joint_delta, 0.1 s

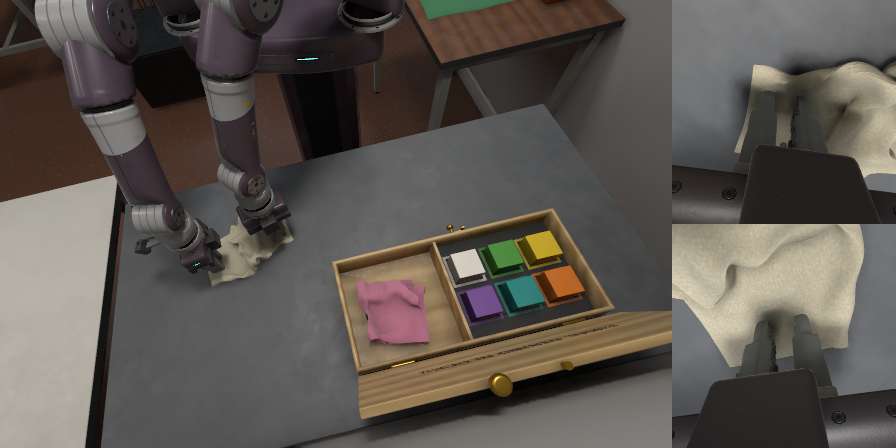R joints -8 58 31 63 0 28 -110, 507 -128 794, 0 0 -100, 88 47 0, 18. L joints -28 52 34 75 -1 19 64, 420 -3 794, 1 1 -100, 56 -83 0, 16. Torso joints 765. Base. Camera 732 252 1475, -45 -15 -88, -13 99 -10

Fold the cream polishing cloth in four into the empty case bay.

R501508499495501502498497 L501508499494503500496499 T499 B500500500
